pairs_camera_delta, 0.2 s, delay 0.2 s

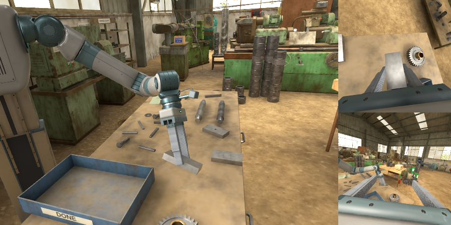R -404 6 256, 90 -15 42, 45 35 -82, 128. L 44 150 700, 20 98 -7, -36 1 -93, 60. Camera 542, -5 -92 -40

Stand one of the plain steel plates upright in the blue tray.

R: position x=-1 y=+0 z=+0 rotation rx=-0.1 ry=+0.1 rz=-0.1 | L: position x=-72 y=-22 z=-28 rotation rx=-6.2 ry=-16.4 rz=+10.5 grip=-10
